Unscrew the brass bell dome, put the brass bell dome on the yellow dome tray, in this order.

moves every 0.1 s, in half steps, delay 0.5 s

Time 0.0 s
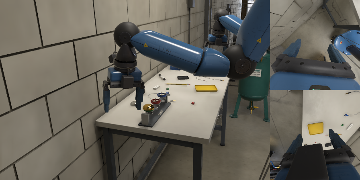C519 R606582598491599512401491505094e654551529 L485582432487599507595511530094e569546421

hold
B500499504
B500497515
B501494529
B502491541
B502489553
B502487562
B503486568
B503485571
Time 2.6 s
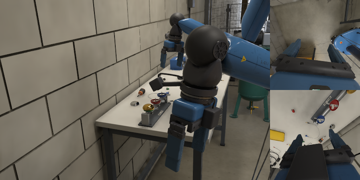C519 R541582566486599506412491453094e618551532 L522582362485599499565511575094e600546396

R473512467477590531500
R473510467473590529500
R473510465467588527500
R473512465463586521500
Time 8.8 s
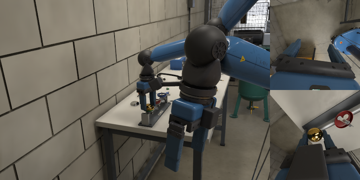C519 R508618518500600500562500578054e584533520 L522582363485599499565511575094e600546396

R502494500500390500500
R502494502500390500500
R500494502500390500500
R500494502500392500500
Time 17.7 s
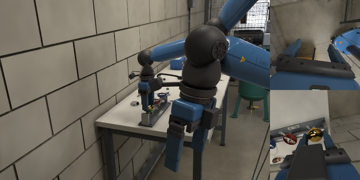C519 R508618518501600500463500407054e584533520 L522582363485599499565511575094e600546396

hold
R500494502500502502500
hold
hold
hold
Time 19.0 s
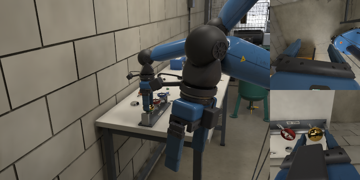C519 R508617518500600500466500406067e584533520 L522582363485599499565511575094e600546396

R500500500500608500500
R500500500500608500500
R500500500500610500500
R502498500500610500500
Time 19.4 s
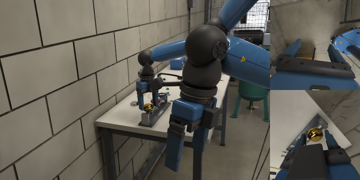C519 R508618518500600500408500460067e584533520 L522582363485599499565511575094e600546396

R502498500500608500500
R500500500500608500500
R500500500500608500500
R500500500498610500500
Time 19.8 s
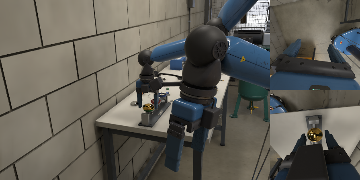C519 R508618518500600500409500541067e584533520 L522582363485599499565511575094e600546396

R500500500498610500500
R500498500500608500500
R500498500500608500500
R502500500500610500500
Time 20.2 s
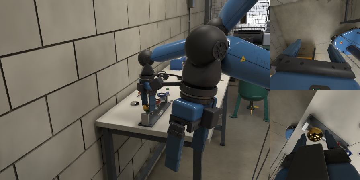C519 R508618518500600500469500595067e584533520 L522582363485599499565511575094e600546396

R502500500500610500500
R500498500500608500500
R500498500500608500500
R500500500500610500500
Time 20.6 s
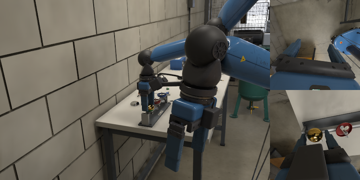C519 R508618518500600500550500587067e584533520 L522582363485599499565511575094e600546396

R500500500500610500500
R500498500500608500500
R500498500500608500500
R500500500500608502500
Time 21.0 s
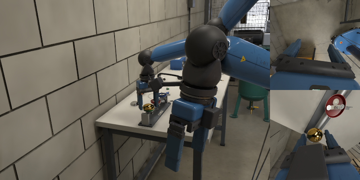C519 R508618518500600500598500521067e584533520 L522582363485599499565511575094e600546396

R500500500500602502473
R502500500500566500500
R500498500500526500500
hold
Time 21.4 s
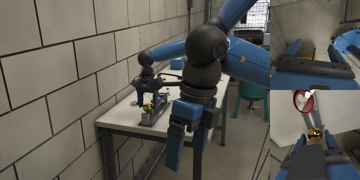C519 R508618518500600500581500441067e583533520 L522582363485599499565511575094e600546396

R500500500
hold
hold
hold
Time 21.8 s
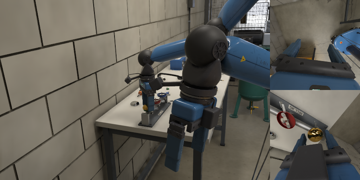C519 R508618518500600500525500403067e584533520 L522582363485599499565511575094e600546396

hold
R500498500500454500500
R500498500500406500500
R500496500500392500500
R500496502500392500500
R500494502500390500500
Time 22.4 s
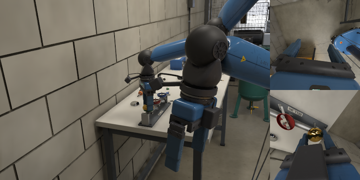C519 R508618518500600500523500403054e584533520 L522582363485599499565511575094e600546396

R500494502500390500500
R500494500500390500500
R500494500500390500500
R500494500500390500500
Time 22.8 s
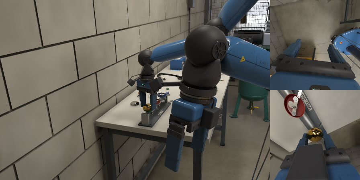C519 R508618518500600500577500437054e584533520 L522582363485599499565511575094e600546396

R500494500500390500500
R500494500500390500500
R500494502500390502500
R500494502500392502500
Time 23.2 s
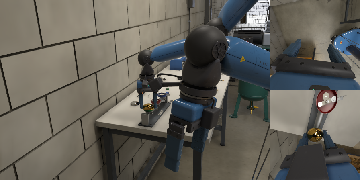C519 R508618518500600500599500515054e584533520 L522582363485599499565511575094e600546396

R500494500500390500500
R500494500500390500500
R500494500500390502500
R500494500500390502500
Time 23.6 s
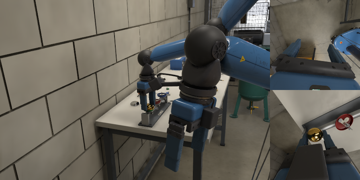C519 R508618518500600500554500584054e584533520 L522582363485599499566511575094e600546396

R500494500500390500500
R500494502500390500500
R500494502500390500500
R500494500500390500500
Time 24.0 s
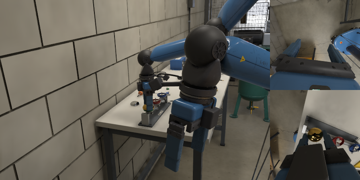C519 R508618518500600500474500597054e583533520 L522582363485599499565511575094e600546396

R500494500500392500500
R500494500500390502500
R500494502500390502500
R500494502500390500500
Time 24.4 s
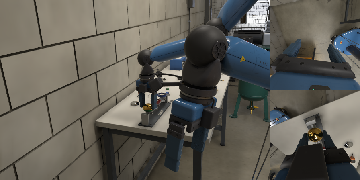C519 R508618518500600500411501545054e584533520 L522582363485599499565511575094e600546396

R500494500500390500500
R500494500500390502500
R500494500500398502500
R500494502500438502500
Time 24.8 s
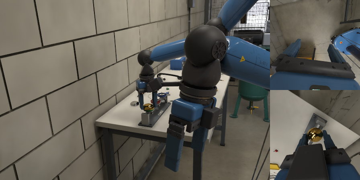C519 R508618518500600500407500464054e584533520 L522582363485599499566511575094e600546396

R500494502500478502500
hold
hold
R500496500500502500512
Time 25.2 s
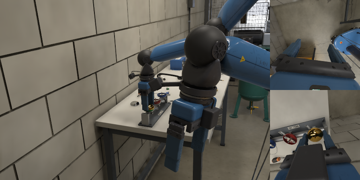C519 R508618518501600500463500407054e583533520 L522582363485599499566511575094e600546396

hold
hold
hold
hold
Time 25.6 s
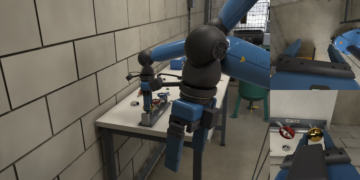C519 R508618518500600500482500402054e584533520 L522582362485599499565511575094e600546396

R504500500
R504500500500508500500
R502502500500546500500
R502502500500586500500
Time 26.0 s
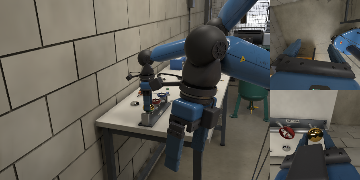C519 R508617518500600500481500402059e584533520 L522582363485599499566511575094e600546396

R502502500500606500500
R500502500500610500500
R500502500500610500500
R500500500500608500500
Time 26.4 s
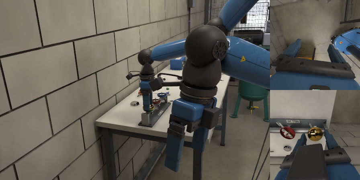C519 R508617518500600500474500403066e584533520 L522582363485599499565511575094e600546396

R502500500500608500500
R500500500500610500500
R500500500500610500500
R500498500500608500500
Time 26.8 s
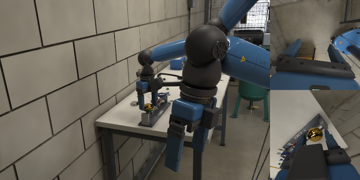C519 R508618518500600500413500451066e584533520 L522582363485599499565511575094e600546396

R502500500498608500500
R500500500498610500500
R500500500500610500500
R500498500500610500500
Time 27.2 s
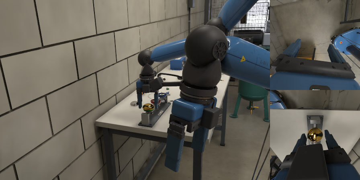C519 R508618518500600500405500532066e584533520 L522582363485599499565511575094e600546396

R502498500500608500500
R500498500500608500500
R500500500500610500500
R500500500500610500500
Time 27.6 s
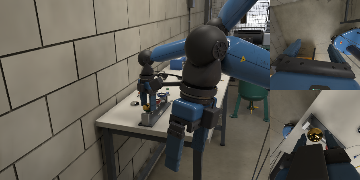C519 R508618518500600500460500592066e584533520 L522582363485599499565511575094e600546396

R500500500500610500500
R500498500500608500500
R500498500500608500500
R502500500500610500500
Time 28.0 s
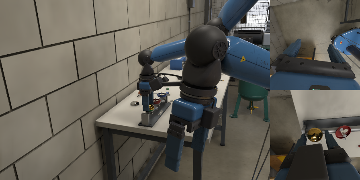C519 R508618518500600500541500591066e584533520 L522582363485599499565511575094e600546396

R502500500500610500500
R500500500500610502500
R500498500500608502500
R500500500500608500500
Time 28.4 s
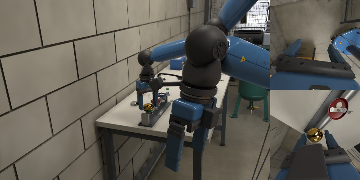C519 R508618518500600500595500531066e583533520 L522582363485599499565511575094e600546396

R500500500500610500500
R500498500500602500474
R502498500500564500500
R500500500500526500500
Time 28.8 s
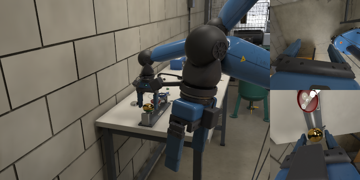C519 R508618518500600500587500450066e584533520 L522582363485599499565511575094e600546396

hold
hold
hold
hold
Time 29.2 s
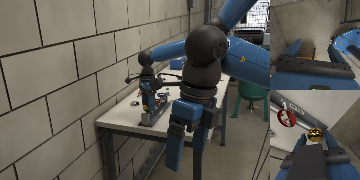C519 R508618518500600500528500404066e584533520 L522582363485599499565511575094e600546396

hold
R500498500500454500500
R500496500500406500500
R500496500500390500500
R500494500500392500500
R500492500500392500500
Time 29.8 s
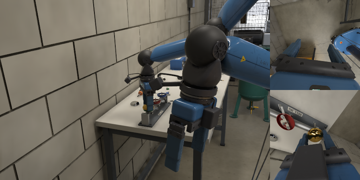C519 R508618518500600500522500403054e583533520 L522582363485599499565511575094e600546396

R500492500500390500500
R500492500500390500500
R500492500500390500500
R500492500500390500500
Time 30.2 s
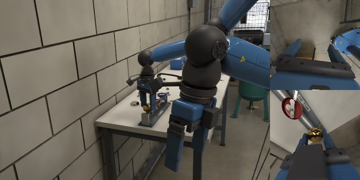C519 R508618518500600500571500429054e584533520 L522582363485599499565511575094e600546396

R500492500500392500500
R500492500500390500500
R500492500500390500500
R500492500500390500500
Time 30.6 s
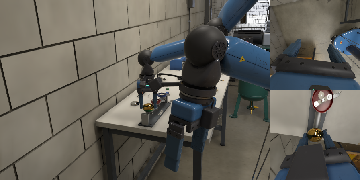C519 R508618518500600500600500505054e584533520 L522582363485599499566511575094e600546396

R500492500500390500500
R500492500500390500500
R500492500500390500500
R500492500500390500500
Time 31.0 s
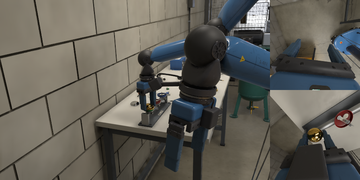C519 R508618518500600500563500577054e584533520 L522582363485599499566511575094e600546396

R500492500500390502500
R500492500500390502500
R500492502500392500500
R500492502500390500500
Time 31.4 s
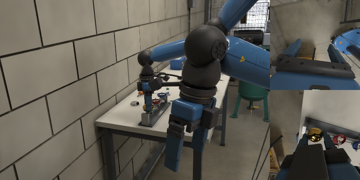C519 R508618518500600500484500599054e584533520 L522582363485599499565511575094e600546396

R500492502500390500500
R500492500500390500500
R500492500500390502500
R500494500500392502500
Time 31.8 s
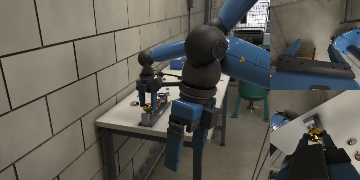C519 R508618518500600500416500555054e584533520 L522582363485599499566511575094e600546396

R500494502500390502500
R500494502500390502500
R500494502500398502500
R500494500500438500500
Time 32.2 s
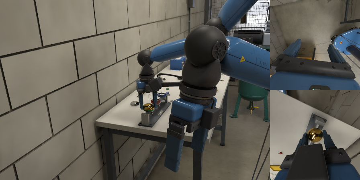C519 R508618518501600500403501474054e583533520 L522582363485599499565511575094e600546396

R500494500500478500500
hold
hold
R500494502500502502512
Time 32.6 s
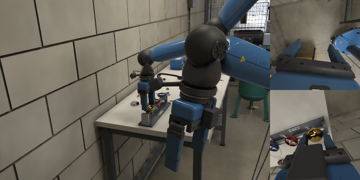C519 R508618518500600500454500411054e584533520 L522582363485599499565511575094e600546396

hold
hold
hold
R506502500500508498500
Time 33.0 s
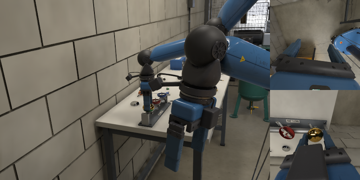C519 R508618518501600500482500402054e583533520 L522582363485599499566511575094e600546396

R502502500500546498500
R500504498500588500500
R502502498500606500500
R502502500500608500500
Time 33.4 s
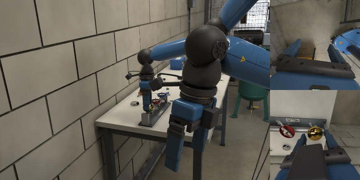C519 R507616518500600500481500402066e584533520 L522582363485599499565511575094e600546396

R502500500500610500500
R502500500500610500500
R500502500500608500500
R500500500500608500500
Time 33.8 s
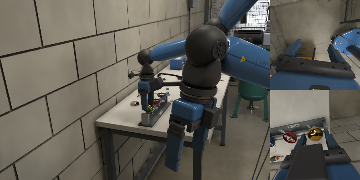C519 R508617518500600500448500414066e583533520 L522582363485599499566511575094e600546396

R500498500500610500500
R500500500500610500500
R500500500500608500500
R500498500500608500500
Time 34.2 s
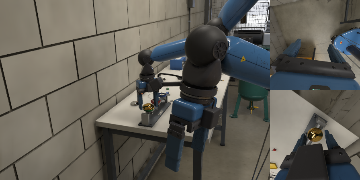C519 R508617518500600500402500481066e584533520 L522582363485599499565511575094e600546396

R502498500500610500500
R500500500500610500500
R500500500498608500500
R500498500498608500500
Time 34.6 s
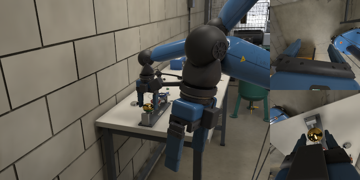C519 R508618518500600500420500560066e584533520 L522582363485599499565511575094e600546396

R502500500500610500500
R500500500500610500500
R500498500500608500500
R500498500500608500500
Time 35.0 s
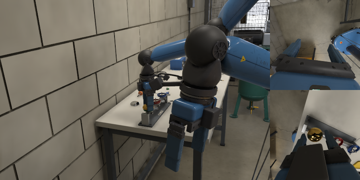C519 R508618518500600500490500600066e584533520 L522582363485599499565511575094e600546396

R500500500500610500500
R500500500500610500500
R500498500500608500500
R502500500500610500500
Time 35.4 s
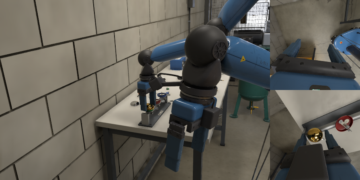C519 R508618518500600500567500574066e584533520 L522582363485599499565511575094e600546396

R502500500500610500500
R500500500500608500500
R500498500500608500500
R500498500500602500474
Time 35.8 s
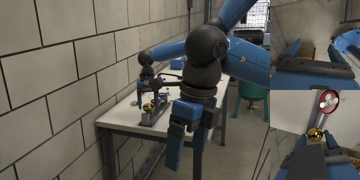C519 R508618518500600500600500500066e583533520 L522582363485599499565511575094e600546396

R500500500500566500500
R500500500500526500500
hold
hold
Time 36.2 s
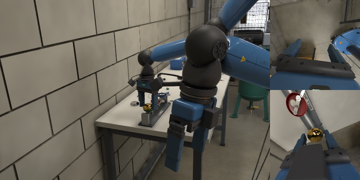C519 R508618518500600500567500426066e583533520 L522582363485599499565511575094e600546396

hold
hold
R500498502500454502500
R500496502500408502500
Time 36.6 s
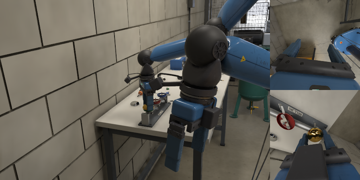C519 R508618518500600500523500403054e583532520 L522582363485599499565511575094e600546396

R500496500502392500500
R500494500502390500500
R500494500500390500500
R500492502500390502500
R500492502500390502500
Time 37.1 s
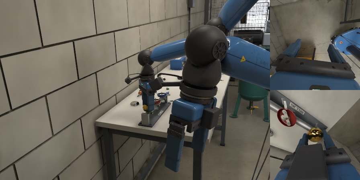C519 R508618518500600500545500411054e584533520 L522582363485599499565511575094e600546396

R500492502500390500500
R500492500500390500500
R500492500500390500500
R500492500500392502500
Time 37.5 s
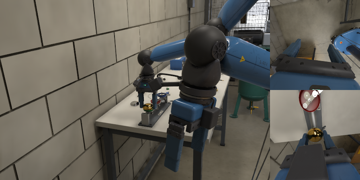C519 R508618518500600500596500474054e584533520 L522582363485599499566511575094e600546396

R500492500500390502500
R500494502500390500500
R500494502500390500500
R500494500500392502500
